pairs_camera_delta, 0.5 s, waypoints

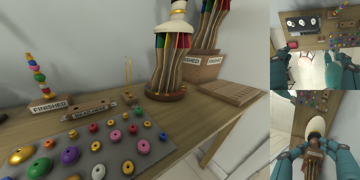R 144 -330 274, -1 90 44, -73 -31 61, 27, tips 0 -25 145, 12 19 146, -12 19 146. L -382 -152 -43, 0 89 46, 95 -15 29, 126, tips 0 75 145, 12 -74 147, -12 -74 147. Base. Head -19 27. Camera 972, 0 -89 -45

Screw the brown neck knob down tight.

R: position x=+0 y=+0 z=+0 rotation rx=-0.1 ry=+27.0 rz=+13.2 grip=-20 thumb thumb_x=+0 thumb_y=+25 thumb_z=-11 index index_x=+0 index_y=-20 index_z=-8 middle middle_x=+0 middle_y=-19 middle_z=-8 | L: position x=+0 y=+0 z=+0 | base forward=+0 left=+0 turn_left=+0.0 | head pan=+0.1 tilt=-0.1
